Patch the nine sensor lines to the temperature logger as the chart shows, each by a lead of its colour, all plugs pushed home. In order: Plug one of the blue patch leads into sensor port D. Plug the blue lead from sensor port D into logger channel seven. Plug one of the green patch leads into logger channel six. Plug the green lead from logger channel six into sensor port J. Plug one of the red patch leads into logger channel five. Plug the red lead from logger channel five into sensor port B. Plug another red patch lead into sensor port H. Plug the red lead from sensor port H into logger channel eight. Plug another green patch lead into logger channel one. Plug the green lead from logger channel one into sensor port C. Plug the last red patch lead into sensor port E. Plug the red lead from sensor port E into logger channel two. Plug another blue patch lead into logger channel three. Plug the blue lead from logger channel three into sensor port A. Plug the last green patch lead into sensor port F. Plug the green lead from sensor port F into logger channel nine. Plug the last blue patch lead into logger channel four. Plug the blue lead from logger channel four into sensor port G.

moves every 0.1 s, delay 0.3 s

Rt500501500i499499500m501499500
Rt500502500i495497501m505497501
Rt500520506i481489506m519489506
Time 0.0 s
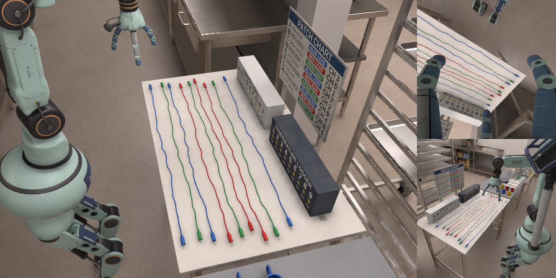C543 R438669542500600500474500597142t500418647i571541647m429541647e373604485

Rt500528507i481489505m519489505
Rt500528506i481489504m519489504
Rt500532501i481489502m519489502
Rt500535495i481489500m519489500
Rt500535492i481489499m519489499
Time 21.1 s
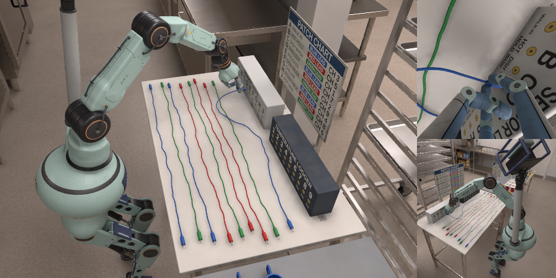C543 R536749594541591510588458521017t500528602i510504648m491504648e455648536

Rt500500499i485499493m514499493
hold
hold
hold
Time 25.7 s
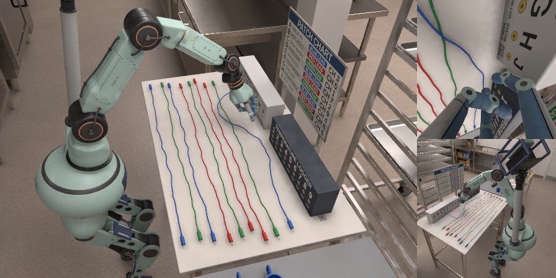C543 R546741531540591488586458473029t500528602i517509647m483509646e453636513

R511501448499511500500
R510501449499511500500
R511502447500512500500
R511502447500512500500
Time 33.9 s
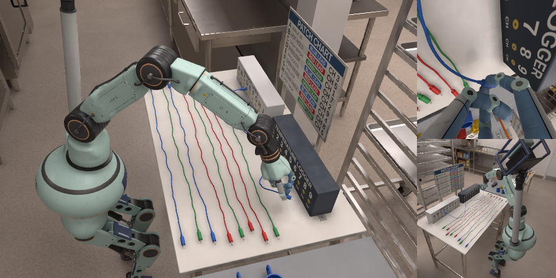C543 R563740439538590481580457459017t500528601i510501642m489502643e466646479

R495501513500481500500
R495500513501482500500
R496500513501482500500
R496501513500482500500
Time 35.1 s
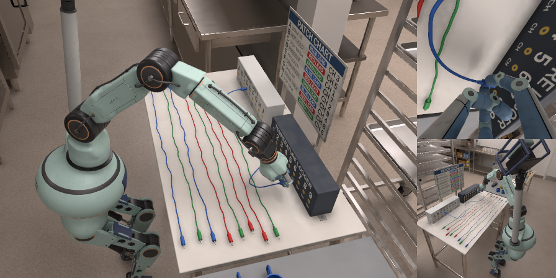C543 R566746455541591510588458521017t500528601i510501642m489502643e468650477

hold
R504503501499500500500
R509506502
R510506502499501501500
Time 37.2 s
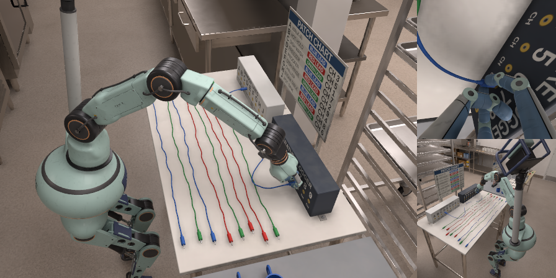C543 R574749456541591510588458522017t500528601i510500642m488501642e473656477

Rt500500501i510507502m491506501
Ri504506504m498505503
Rt500500502i498504504m503503504
Ri495501503m506501503
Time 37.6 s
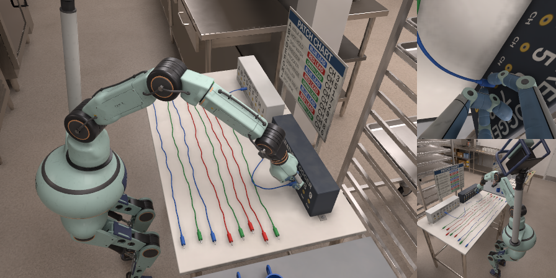C543 R574749457541591510588458522027t500528601i517503640m481505641e473656477

Ri497501503m504501503
Ri499501502
hold
hold
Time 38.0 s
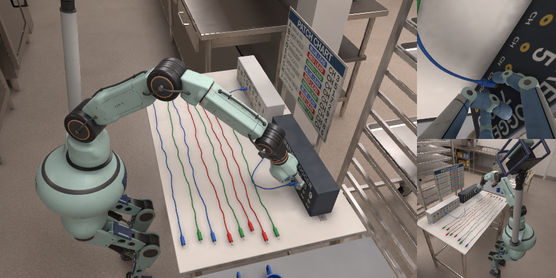C543 R574749457541591510588458522029t500528603i517509645m482509645e473656477

R494500498i499500500
R489501497
R489501496
R491501497
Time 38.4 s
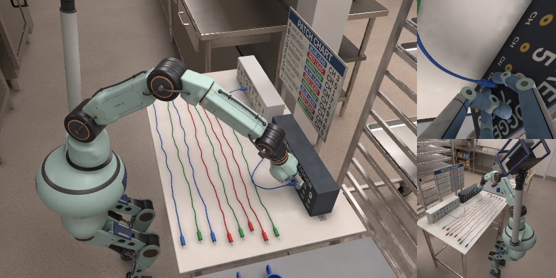C543 R573749456541591510588458521029t500528603i517510646m483510647e473655477

hold
R499500499
hold
R500500500
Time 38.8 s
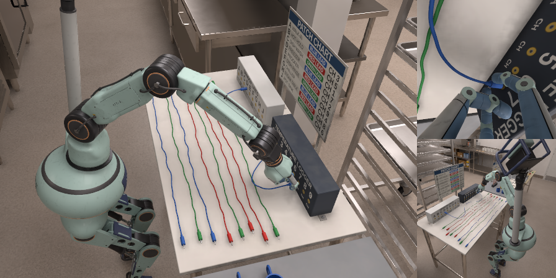C543 R569749455541591510588458522029t500528603i517510646m483510647e471653477

Ri492495501m508495500
Rm508495501
Ri492495500m509495500
Ri493496499m507496499
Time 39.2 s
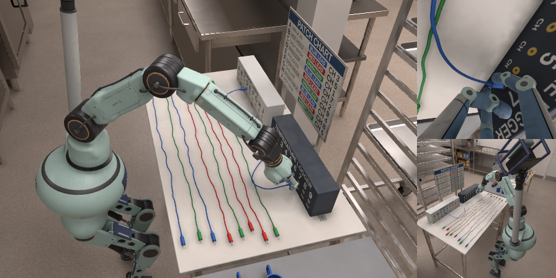C543 R569749455541591510588458522027t500528603i516509647m484509647e471653477

Ri490496497m511495497
Ri488496495m512495495
Ri486497494m514496494
Rt500500499i485498492m514497492
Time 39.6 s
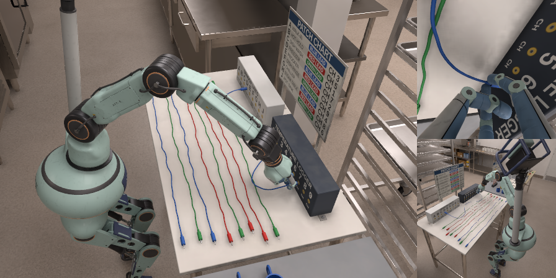C543 R569749455541591510588458522016t500528603i509504648m491504648e471653477

Rt500500498i485500492m513500493
Ri486502493m512502494
hold
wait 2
R501499501
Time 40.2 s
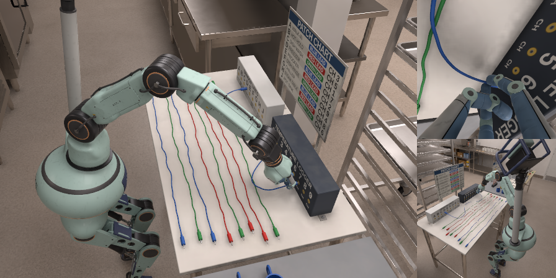C543 R569749455541591510588458522016t500528601i508504647m491505648e471653477

R502498501
R505498501
R507499502
R508499503i498502500m503501499
R509499503t500499499i497505500m504503499
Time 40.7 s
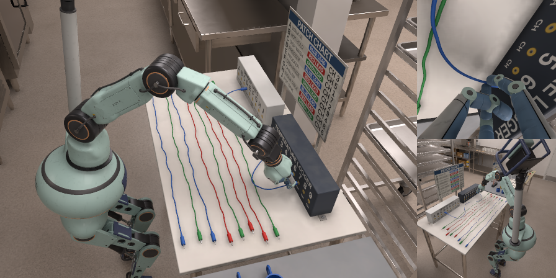C543 R569748455541591510588458522015t500528601i508503647m491504647e471653477

R509500502i496509501m506506499
R508501502i495514501m508512500
R508501502i496515502m507513501
Rt500501501i497515502m507513501
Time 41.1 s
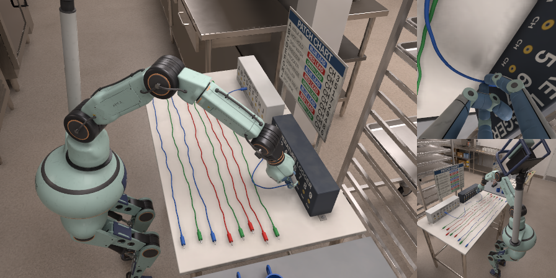C543 R571748456541591510588458522015t500528600i509498646m491498646e472654477

hold
hold
Rt500500502i508505500m492504500
hold
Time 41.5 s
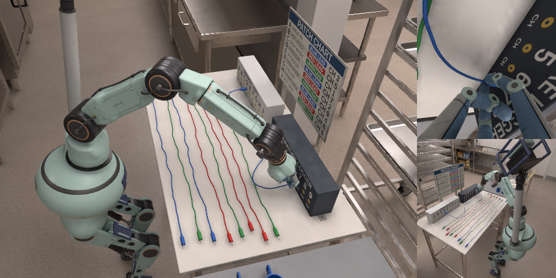C543 R572748456540591510588458522014t500528601i510500647m492501647e473655477

Rt500500499i508505500m492505500
Ri508506500m493507499
Ri503503500m495506500
Ri500503501m498504501
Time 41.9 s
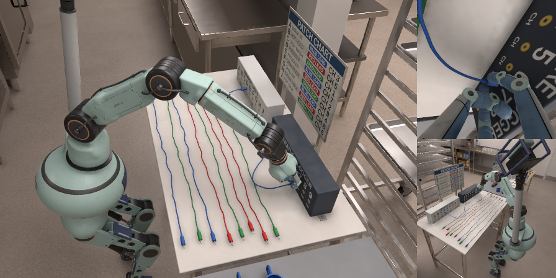C543 R574748456541591510588458522024t500528602i516504646m485504646e473655477

Ri497502500m500502501
Rt500500501m502501501
hold
Rt500500502
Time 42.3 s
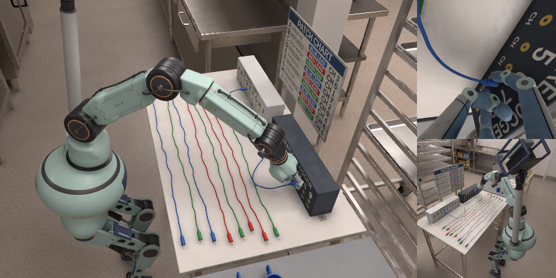C543 R573748456541591510588458522030t500528600i518508647m482509647e473655477

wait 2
R494492499500501500500
R488484497500504500500
R484480493500509500500
R484482490500513500500
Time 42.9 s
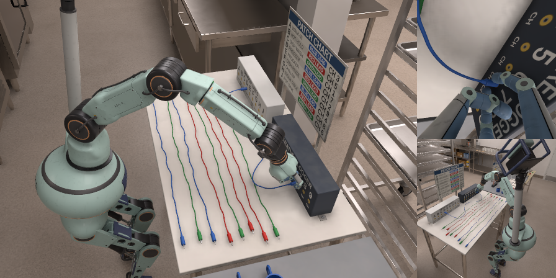C543 R573748456541591510588458521029t500528602i517509646m483509647e472654477

R488490488500516500500
R493498487500518500500
R495502487500519500500
R495502487500519500500
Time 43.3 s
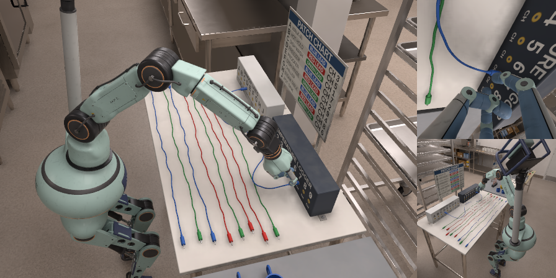C543 R567740452543590503590457507028t500528603i517509646m483509647e466646479

R495502486500519500500
R495501486500519500500
R495502486500519500500
R495502486500518500500
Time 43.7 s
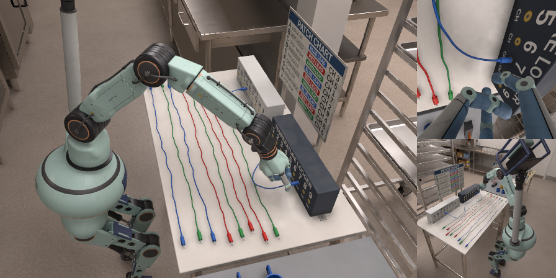C543 R564740446542590491588457481028t500528602i517509646m483509647e465645479

R495502486500519501500
R495502486500519501500
R495502486500519500500
R495502486500519500500
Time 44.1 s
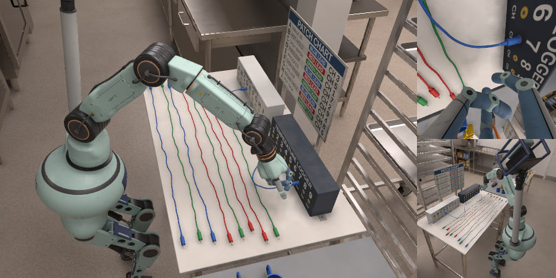C543 R562741440538590480580457457028t500528603i517509646m483509647e465646480

R495502486499519500500
R495502486499519500500
R495502486500519500500
R496501486500519500500
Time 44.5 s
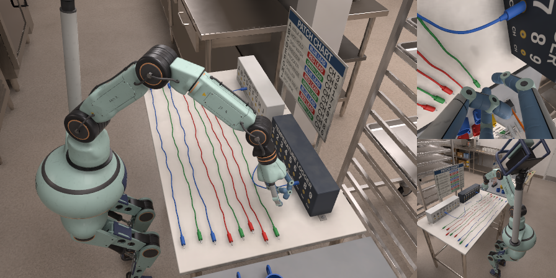C543 R559742433530591470564458436028t500528602i517509646m483509647e467648479

R495503486500519500500
R496505486500518500500
R498513486500516500500
R499522486500514500500
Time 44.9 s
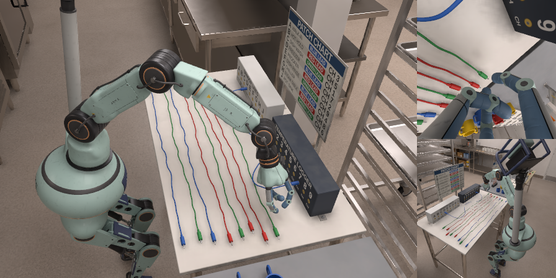C543 R557743427520591463543458420028t500528602i517509646m483509647e470651477

R501523490500509500500
R501519494499505500500
R501510497
hold
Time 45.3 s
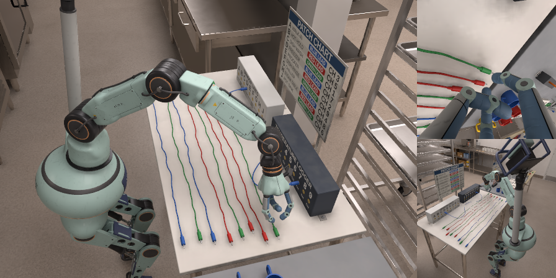C543 R555750420511591460523458412028t500528602i517509646m483509647e475659474

hold
hold
R500502500
R499504500
R499505500
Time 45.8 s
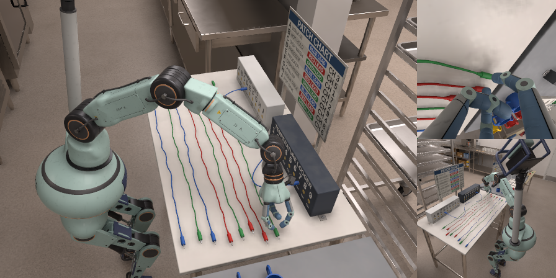C543 R556753419510590458520457412028t500528602i517509646m483509647e476661474

R500505500
R500506500501500500500
R499506500
R499506500
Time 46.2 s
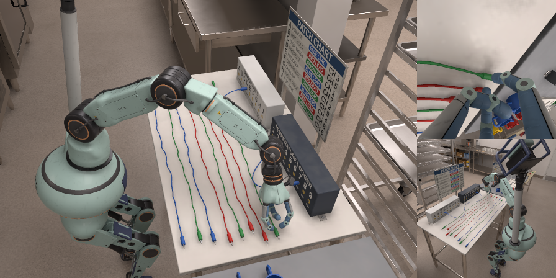C543 R556755419510590458520457412028t500528603i517509646m483509647e476661474

R500505500
R500505500
R500504500
R500503500
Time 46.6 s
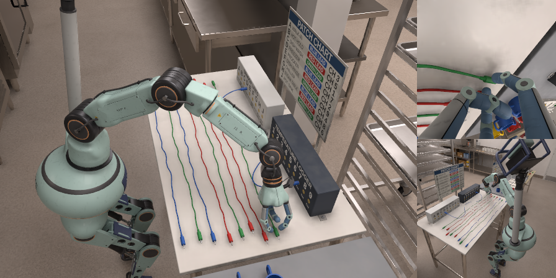C543 R555758419510591459520458412028t500528602i517509646m483509647e477662473

R501502500
R500503500
R500503500
R500500500m500500499
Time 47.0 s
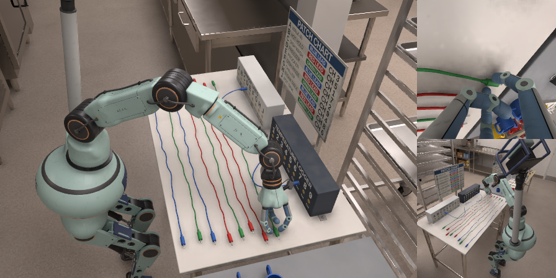C543 R555759419510591459520458412028t500528602i517509646m483509647e477663473

Rm499499499
hold
Rm499500500
Rm500500501
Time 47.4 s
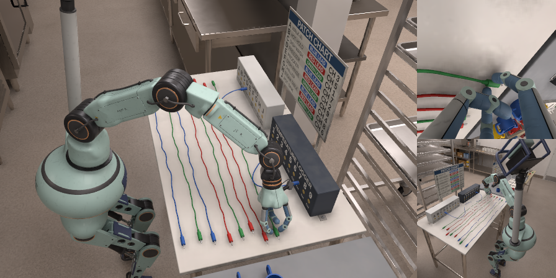C543 R555760419510591459521458412028t500528602i517509646m484510646e477663473

hold
hold
R500499500
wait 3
Ri498499500m502499500
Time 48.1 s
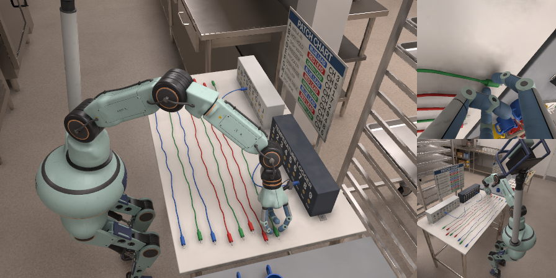C543 R555759419510591459520458412028t500528603i517509646m483509647e477663473

Ri486492494m515492493
Ri484491491m516491491
Ri484491490m516491490
Ri483493489m516493489
Ri482497489m517495490
Ri481499490m517497490
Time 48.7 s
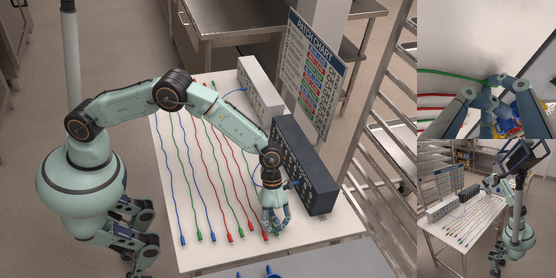C543 R555759419510591459520458412018t500528602i511503644m489503644e477663473

hold
Ri482499490
hold
hold
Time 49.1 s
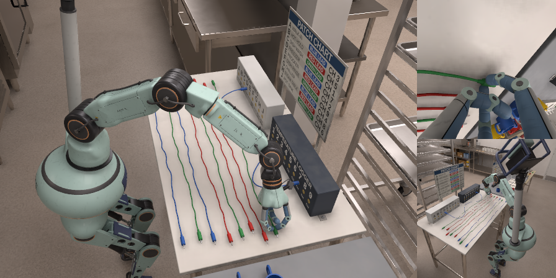C543 R555759419510591459520458412017t500528602i511501643m489501643e477663473

hold
R500490500500499500500
R500479500500498500500
R500470500500497500500
R499467501500496500500
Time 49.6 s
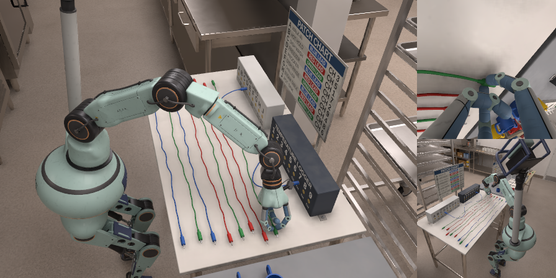C543 R555759419510591459521458412017t500528602i511501643m489501643e476662473

R500468504500492500500
R500472508500489500500
R499484514500485500500
R499495518500482500500
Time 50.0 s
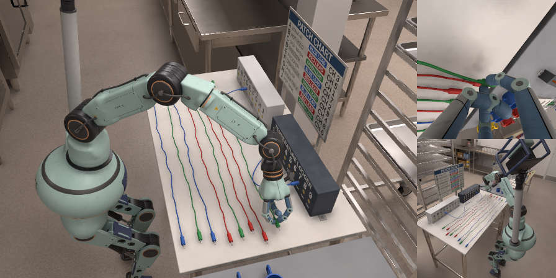C543 R555746420513591460526458413017t500528602i511501643m489501643e472655475

R500500519500482500500
R500500519500481500500
R500500519500481500500
R500501519500481500500
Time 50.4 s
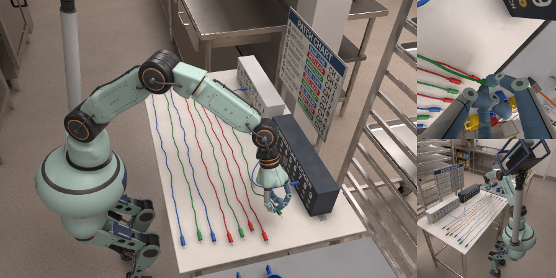C543 R555740426522591464546458422017t500528603i511501643m489501643e467648478

R500501519500481500500
R500500519500482500500
R500500518500482500500
R500500518500481500500
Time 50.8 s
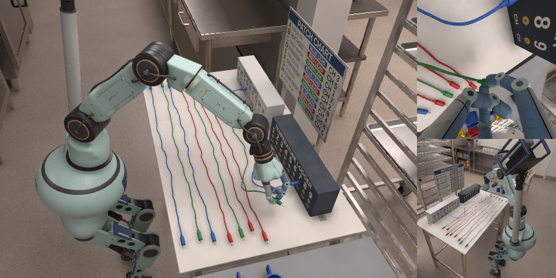C543 R556740435532590471567457439017t500528602i511501643m489501643e463643481

R500500519500480500500
R500501519500480501500
R500500519500481501500
R500500520501481500500
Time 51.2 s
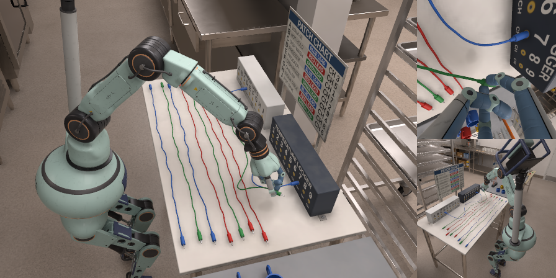C543 R556740444539590481581457460017t500528603i511501643m489501643e460641482

R500500519501481500500
R501500519500481500500
R501501519500481500500
R502502518500481500500
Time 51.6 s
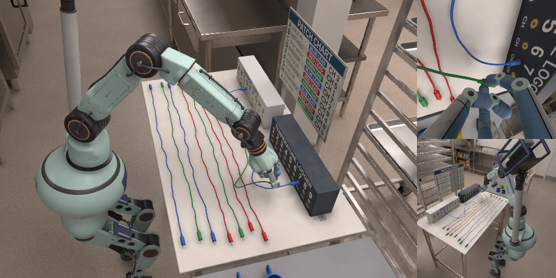C543 R556740453542590493589457485017t500528602i511501643m489501643e459639483

R509507517500482500500
R516512514500485500500
R518514509500490500500
R515512505501494500500
